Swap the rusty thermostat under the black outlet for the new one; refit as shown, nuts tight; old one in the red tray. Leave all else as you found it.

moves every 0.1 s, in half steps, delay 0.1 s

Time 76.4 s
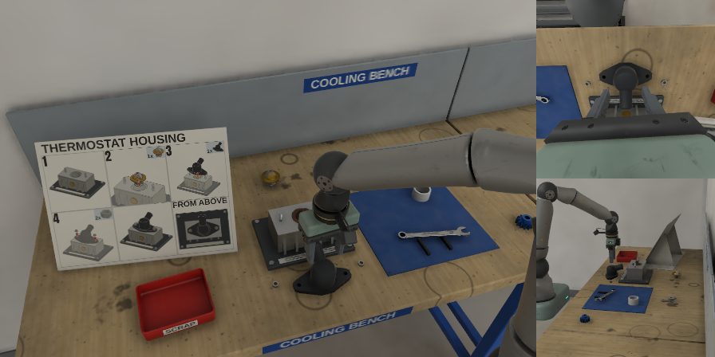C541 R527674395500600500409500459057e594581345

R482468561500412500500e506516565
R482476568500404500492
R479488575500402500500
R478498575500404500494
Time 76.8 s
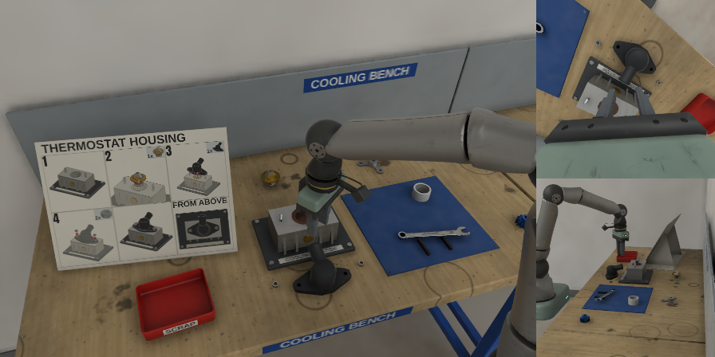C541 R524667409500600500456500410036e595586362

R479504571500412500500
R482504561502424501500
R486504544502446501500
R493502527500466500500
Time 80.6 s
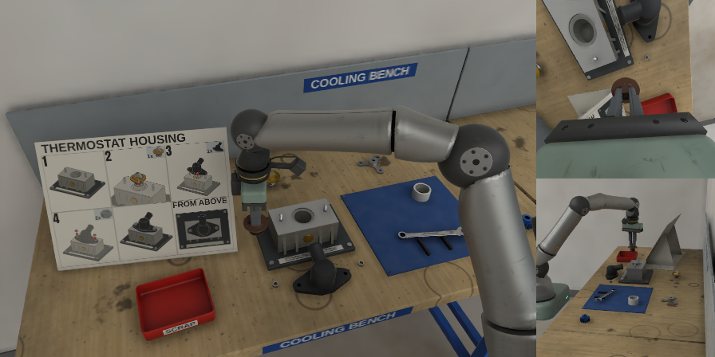C541 R486665403501600500498500400011e572599376

R416526441501518503500
R418530441502518501500
R418532441500518500500
R418532441499518502500
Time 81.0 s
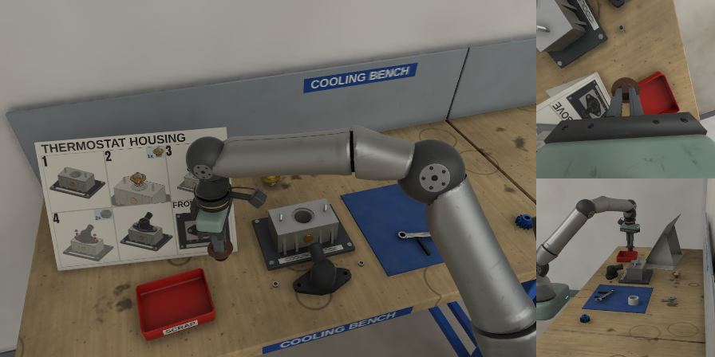C541 R468671390500600500484500401011e556605374

R420532442499518502500
R425530446500516500500e432546482
R435526453500512500500
R454518468499508502500
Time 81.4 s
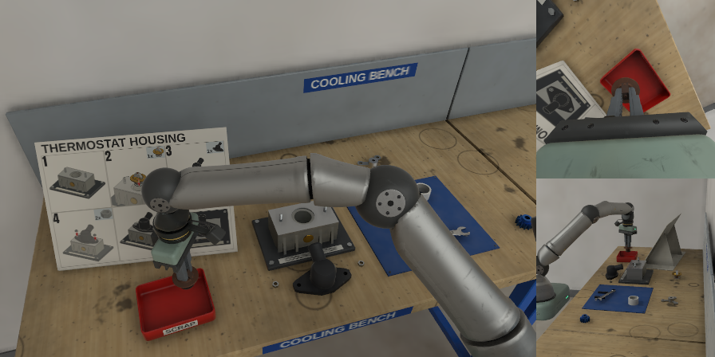C541 R453677379500600500473500404011e544613371

R473510480500506500500
R488504492
hold
hold
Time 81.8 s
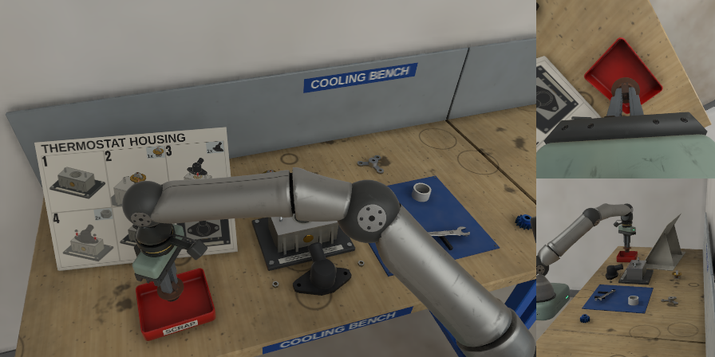C541 R448679376501600500469500405011e537618368

hold
hold
R500512500
R500524500
R500540500
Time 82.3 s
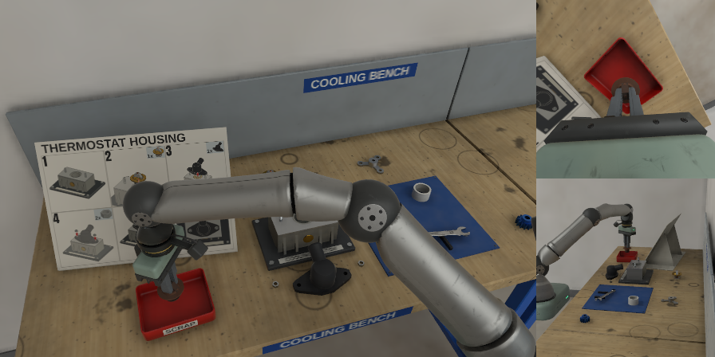C541 R448681376500600500469500405011e537618368

R502546501
R500538500
R500522500
R500510500
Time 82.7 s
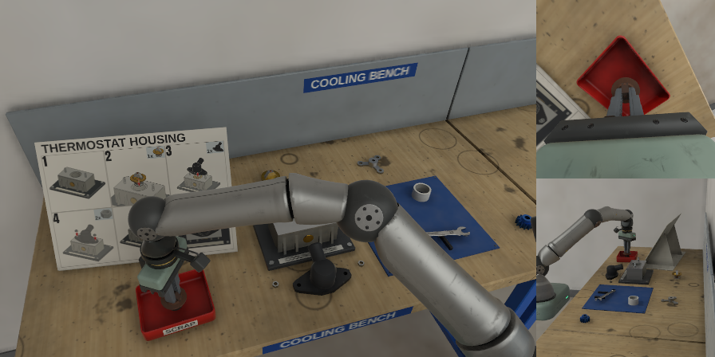C541 R448689376501600500469500405011e537619369

hold
hold
hold
R500500500500500500517
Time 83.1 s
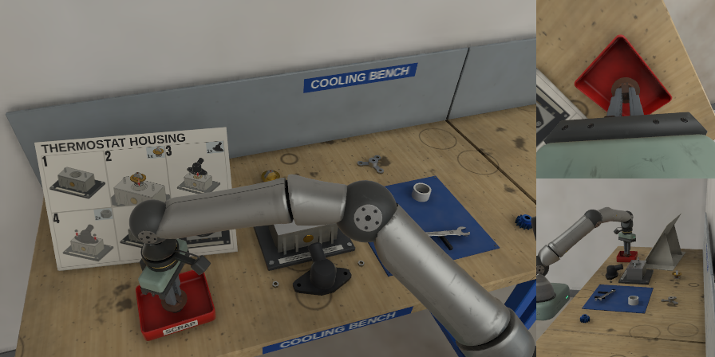C541 R448690376500600500469500405011e537620370

hold
hold
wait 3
R500498500
R500488500e503488503
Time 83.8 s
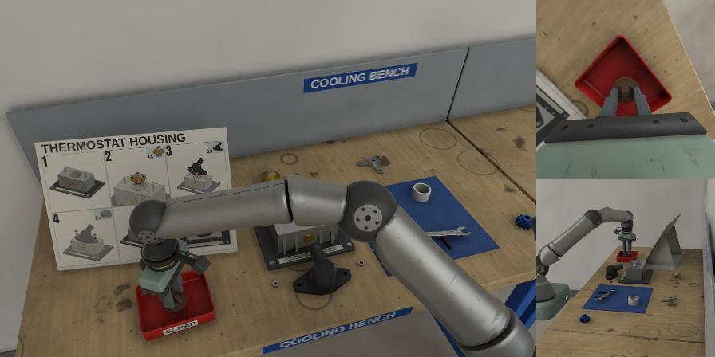C541 R448690376501600500469500405028e537620370

R500474500e503474503
R500464500e502462501
R498454499e503456499
R500444500e503452499
